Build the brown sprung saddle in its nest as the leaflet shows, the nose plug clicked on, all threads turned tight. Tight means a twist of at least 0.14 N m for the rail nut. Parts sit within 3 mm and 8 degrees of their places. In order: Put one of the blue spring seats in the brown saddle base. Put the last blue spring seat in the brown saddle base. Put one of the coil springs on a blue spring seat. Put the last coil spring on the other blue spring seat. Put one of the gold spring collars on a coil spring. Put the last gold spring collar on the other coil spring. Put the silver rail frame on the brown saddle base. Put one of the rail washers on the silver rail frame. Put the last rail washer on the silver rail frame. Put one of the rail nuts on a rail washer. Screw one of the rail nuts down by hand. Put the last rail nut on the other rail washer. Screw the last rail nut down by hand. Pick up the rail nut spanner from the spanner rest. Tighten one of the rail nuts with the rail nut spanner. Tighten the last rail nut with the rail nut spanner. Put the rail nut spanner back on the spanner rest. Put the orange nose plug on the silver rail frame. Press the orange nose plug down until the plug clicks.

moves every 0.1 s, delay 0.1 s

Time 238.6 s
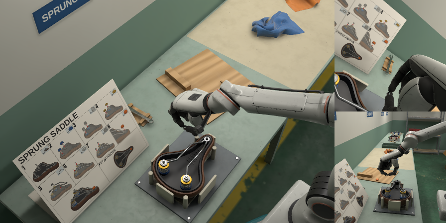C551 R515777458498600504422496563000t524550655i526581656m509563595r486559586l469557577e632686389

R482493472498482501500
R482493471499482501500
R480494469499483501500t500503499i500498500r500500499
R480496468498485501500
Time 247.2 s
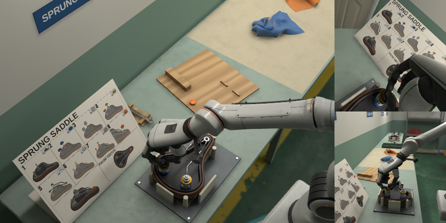C551 R498784431496600501404496527000t521552655i530580658m509563606r486558594l470556585e625685393

Rt506503498
Rt503499500i498501500
Rt502497500i499503500
Rt501495500i499505500
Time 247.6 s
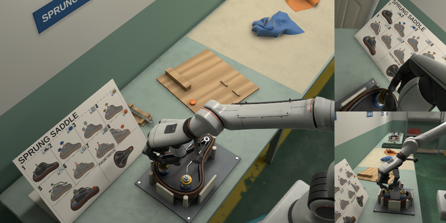C551 R498784431496600501404496527001t525550654i526581657m509563606r486558594l470556585e625685393

Rt498496500i502504500
Rt493499500i507501500
Rt488504500i511497500
Rt488506500i511494500
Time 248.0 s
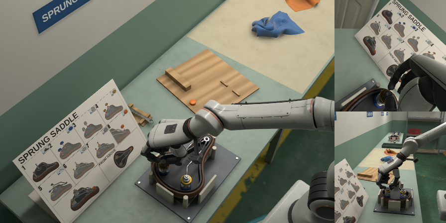C551 R498784431496600501404496527005t518547654i533584657m509563606r486558594l470556585e625685393

Rt493506500i506494499
Rt499506500i500494499
Rt503506500i496494499
Rt504506499i496495499
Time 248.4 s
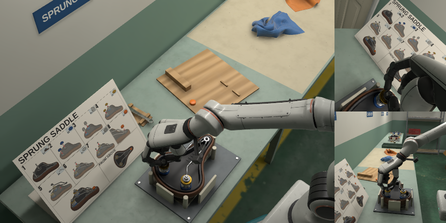C551 R498784431496600501404496527000t513555655i537577657m509563606r486558594l470556585e625685393

Rt504503499
Rt505502499i498498499
Rt506501499i497499499
Rt506500499i496499499
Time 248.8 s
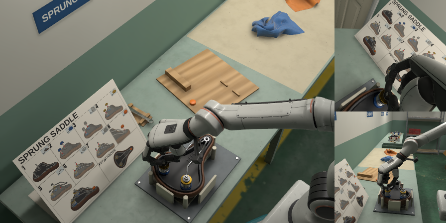C551 R498784431496600501404496527000t515555655i535577657m509563606r486558594l470556585e625685393

Rt507500498i495499498
Rt508501498i495499498
Rt508502498i495498498
Rt507503499
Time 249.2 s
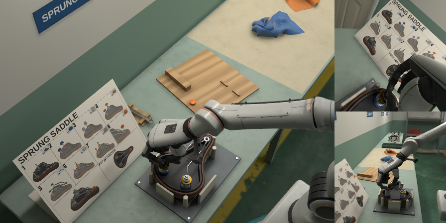C551 R498784431496600501404496527000t522551654i528580657m509563606r486558594l470556585e625685393

Ri498497499
Rt502498500i498502500
Rt502495500i499505500
Rt500495500i500505499
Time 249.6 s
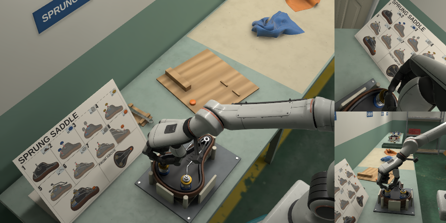C551 R498784431496600501404496527003t526549655i525582657m509563606r486558594l470556585e625685393

Rt495498500i505503500
Rt489502500i510498500
Rt487506500i512495500
Rt490507500i508494500
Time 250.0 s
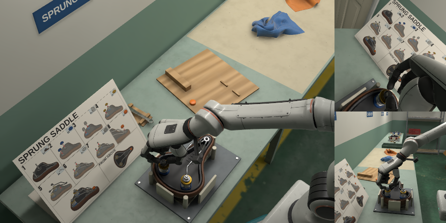C551 R498784431496600501404496527003t515549655i536583657m509563606r486558594l470556585e625685393

Rt497506499i503494499
Rt502505499i498494499
Rt505505499i496494499
hold
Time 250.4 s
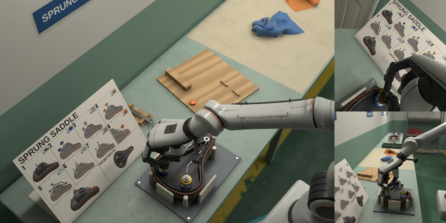C551 R498784431496600501404496527000t513555654i537576657m509563606r486558594l470556585e625685393

Rt504502500i497498499
Rt505501499i497499498
Rt506501499i496500498
Rt507500499i495499498
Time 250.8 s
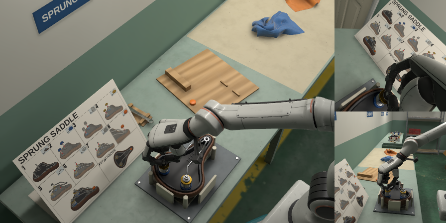C551 R498784431496600501404496527000t515554655i535577657m509563606r486558594l470556585e625685393

Rt508501499i495499499
Rt508501498i495498498
Rt507502498i496498498
hold
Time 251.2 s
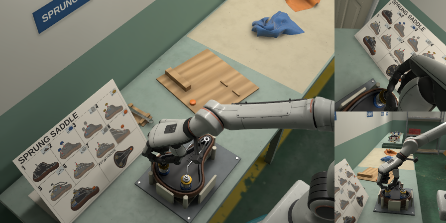C551 R498784431496600501404496527000t522551654i528580657m509563606r486558594l470556585e625685393

Rt503499500i498501500
Rt502496500i499504500
Rt501495500i499505500
Rt497497500i503503500
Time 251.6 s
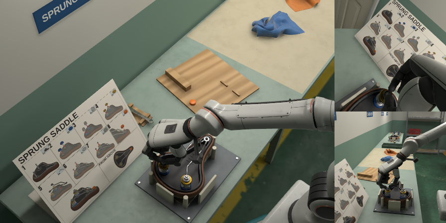C551 R498784431496600501404496527005t526547654i525584657m509563606r486558594l470556585e625685393

Rt491500500i508500500
Rt487504500i512496500
Rt488506500i510494500
Rt494506500i505494499
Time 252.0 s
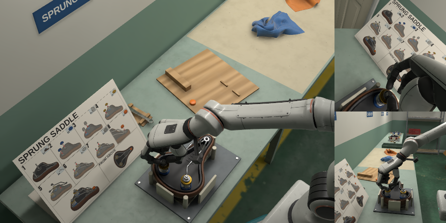C551 R498784431496600501404496527001t513550654i538581657m509563606r486558594l470556585e625685393

Rt500506500i499495499
Rt504506500i496495499
Rt505504499i496496499
hold
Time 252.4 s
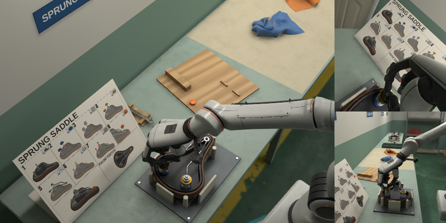C551 R498784431496600501404496527000t513556654i536576657m509563606r486558594l470556585e625685393

Rt504501499i497498499
Rt505501499i496499499
Rt507501499i496499499
R501500500t508501499i496499498
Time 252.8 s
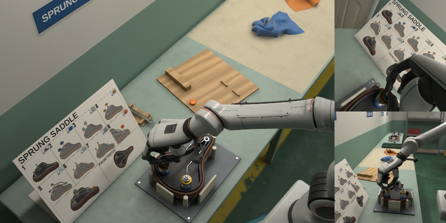C551 R498784431496600501404496527000t515554655i533578657m509563606r486558594l470556585e625685393

Rt508501498i495499498
Rt507502498i495498498
Rt506503499
Rt504500500i498500500
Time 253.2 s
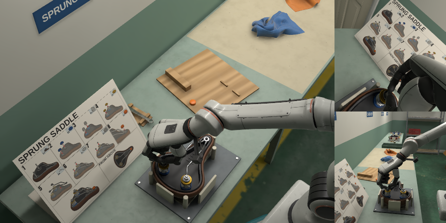C551 R498784431496600501404496527000t523551654i526580657m509563606r486558594l470556585e625685393

Rt503497500i499503500
Rt502495500i499505500
Rt499496500i501504500
Rt493499500i506502500
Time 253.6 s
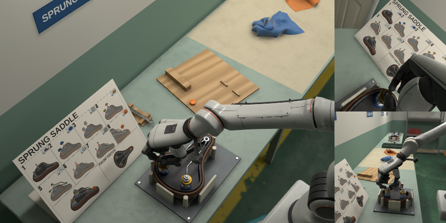C551 R498784431496600501404496527006t526547655i526585657m509563606r486558594l470556585e625685393

Rt488503500i510497500
Rt487506500i511494500
Rt492506500i507494500
Rt498506499i502495499
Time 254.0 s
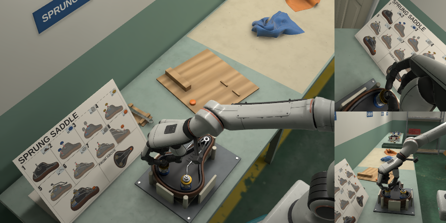C551 R498784431496600501404496527000t512551655i537581657m509563606r486558594l470556585e625685393

Rt503506499i497495499
Rt505506499i496494499
Rt504503500i497496499
Rt504501500i497498499
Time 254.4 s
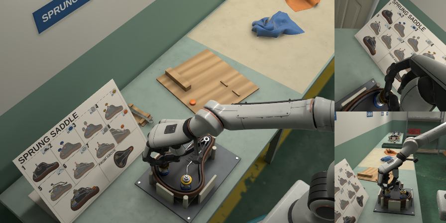C551 R498784431496600501404496527000t513556654i536576657m509563606r486558594l470556585e625685393

Rt505501499i497499498
Rt506500499i496499498
Rt507500499i495499498
Rt508501498i495499498
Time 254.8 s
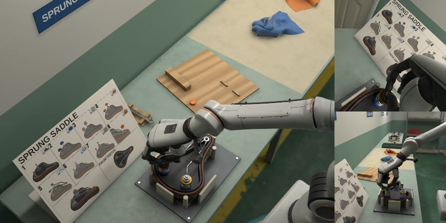C551 R498784431496600501404496527000t517553655i532579657m509563606r486558594l470556585e625685393

Rt508502498i495498498
Rt507502498
Rt506503499i498497499
Rt503498500i499501500
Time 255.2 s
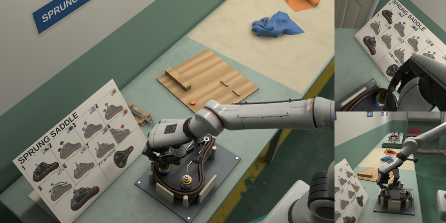C551 R498784431496600501404496527000t525551654i526580657m509563606r486558594l470556585e625685393

Rt502495500i499504500
Rt500495500i499505499
Rt495497500i503503499
Rt490501500i509499500
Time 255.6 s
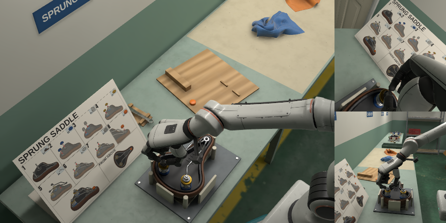C551 R498784431496600501404496527006t526546654i525585657m509563606r486558594l470556585e625685393

Rt487505500i512496500
Rt489506500i510494500
Rt496506500i504494500
Rt502506500i499494500
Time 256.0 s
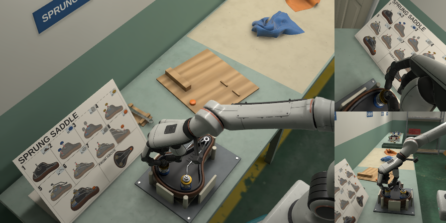C551 R498784431496600501404496527000t511552654i539579657m509563606r486558594l470556585e625685393

Rt505506499i496494499
Ri496496499
Rt504502500i497498499
Rt504501499i497499498
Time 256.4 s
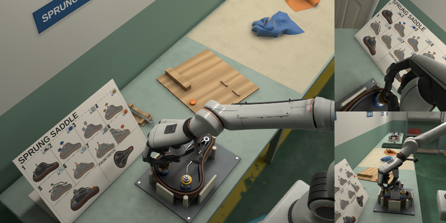C551 R498784431496600501404496527000t514555655i536576657m509563606r486558594l470556585e625685393

Rt505501499i496499498
Rt506501498i495499498
Rt507501499i495499499
Rt508501498i495498498
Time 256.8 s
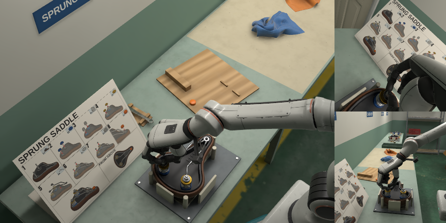C551 R498784431496600501404496527000t517553654i532579657m509563606r486558594l470556585e625685393

Rt508502498i496498498
hold
Rt503499500i498501500
Rt502497501i499503500
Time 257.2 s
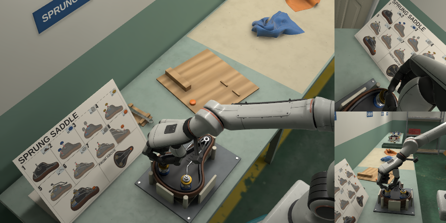C551 R498784431496600501404496527000t525551654i526580657m509563606r486558594l470556585e625685393

Rt501495501i499505500
Rt498496500i502504500
Rt492499500i507501500
Rt488503500i511497500
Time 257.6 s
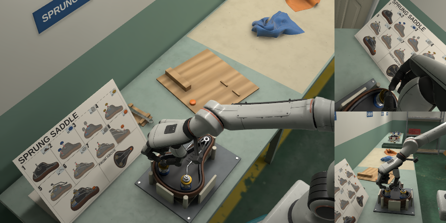C551 R498784431496600501404496527006t523546654i529585657m509563606r486558594l470556585e625685393

Rt488506500i511494500
Rt493506500i506494500
Rt499506499i500494499
Rt504506499i497494498
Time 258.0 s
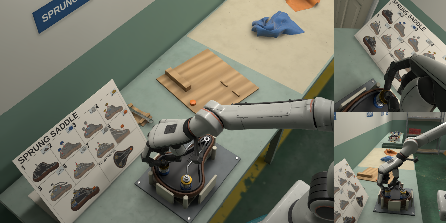C551 R498784431496600501404496527000t511552655i539579657m509563606r486558594l470556585e625685393

Rt505506499i496495498
Rt504503500i497497499
Rt504501499i497498499
Rt505501499i496499499
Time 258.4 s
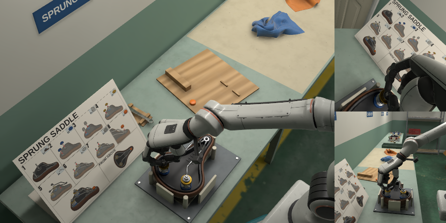C551 R498784431496600501404496527000t514556655i536577657m509563606r486558594l470556585e625685393

Rt506500499i496499499
Rt507501499i495499498
Rt508501498i495499498
Rt508502498i495498498
